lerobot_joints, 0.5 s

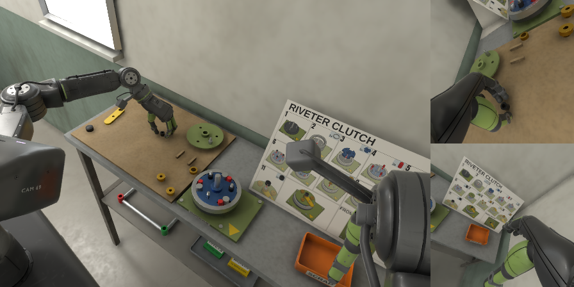R joints 6 124 38 99 -61 87 -152, 357 -338 382, 0 0 -100, 100 0 0, 96, tips 15 -12 123, 21 106 124, 4 106 125, -13 107 122, -28 104 102. L joints 90 59 -92 76 118 -62 -51, 548 316 25, 0 0 -100, -50 87 0, 24, tips 15 -27 124, 24 -66 126, 7 -67 126, -10 -40 66, -22 -39 59. Torso joints 323. Base. Camera 79 -305 736, 56 44 -70, 67 -74 7
{"right_j1.pos": 6.0, "right_j2.pos": 124.3, "right_j3.pos": 37.8, "right_j4.pos": 98.7, "right_j5.pos": -61.1, "right_j6.pos": 87.3, "right_j7.pos": -152.2, "right_grip.pos": 100, "right_thumb_x.pos": 14.9, "right_thumb_y.pos": -12.0, "right_thumb_z.pos": 123.1, "right_index_x.pos": 21.1, "right_index_y.pos": 105.6, "right_index_z.pos": 124.2, "right_middle_x.pos": 3.9, "right_middle_y.pos": 106.3, "right_middle_z.pos": 125.3, "right_ring_x.pos": -12.5, "right_ring_y.pos": 106.7, "right_ring_z.pos": 121.6, "right_little_x.pos": -28.1, "right_little_y.pos": 104.4, "right_little_z.pos": 102.2, "left_j1.pos": 89.7, "left_j2.pos": 58.7, "left_j3.pos": -91.6, "left_j4.pos": 75.6, "left_j5.pos": 117.9, "left_j6.pos": -62.2, "left_j7.pos": -50.7, "left_grip.pos": 25, "left_thumb_x.pos": 15.1, "left_thumb_y.pos": -27.4, "left_thumb_z.pos": 124.4, "left_index_x.pos": 23.7, "left_index_y.pos": -66.0, "left_index_z.pos": 125.7, "left_middle_x.pos": 6.7, "left_middle_y.pos": -66.7, "left_middle_z.pos": 125.5, "left_ring_x.pos": -10.2, "left_ring_y.pos": -39.9, "left_ring_z.pos": 66.0, "left_little_x.pos": -21.7, "left_little_y.pos": -39.4, "left_little_z.pos": 59.5, "t1.pos": 323.3, "forward.pos": 0.0, "left.pos": 0.0, "turn_left.pos": 0.0}

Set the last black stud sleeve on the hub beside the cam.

{"right_j1.pos": 5.9, "right_j2.pos": 124.3, "right_j3.pos": 37.8, "right_j4.pos": 98.6, "right_j5.pos": -61.1, "right_j6.pos": 87.3, "right_j7.pos": -152.2, "right_grip.pos": 100, "right_thumb_x.pos": 14.9, "right_thumb_y.pos": -12.0, "right_thumb_z.pos": 123.1, "right_index_x.pos": 21.1, "right_index_y.pos": 105.6, "right_index_z.pos": 124.3, "right_middle_x.pos": 3.9, "right_middle_y.pos": 106.3, "right_middle_z.pos": 125.3, "right_ring_x.pos": -12.6, "right_ring_y.pos": 106.7, "right_ring_z.pos": 121.6, "right_little_x.pos": -28.2, "right_little_y.pos": 104.3, "right_little_z.pos": 102.2, "left_j1.pos": 89.7, "left_j2.pos": 58.5, "left_j3.pos": -91.7, "left_j4.pos": 75.4, "left_j5.pos": 117.8, "left_j6.pos": -62.4, "left_j7.pos": -50.6, "left_grip.pos": 0, "left_thumb_x.pos": 15.2, "left_thumb_y.pos": -36.0, "left_thumb_z.pos": 124.4, "left_index_x.pos": 23.9, "left_index_y.pos": -54.2, "left_index_z.pos": 125.0, "left_middle_x.pos": 6.7, "left_middle_y.pos": -54.9, "left_middle_z.pos": 125.6, "left_ring_x.pos": -10.3, "left_ring_y.pos": -40.1, "left_ring_z.pos": 65.4, "left_little_x.pos": -21.5, "left_little_y.pos": -39.3, "left_little_z.pos": 59.3, "t1.pos": 323.2, "forward.pos": 0.0, "left.pos": 0.2, "turn_left.pos": 0.0}
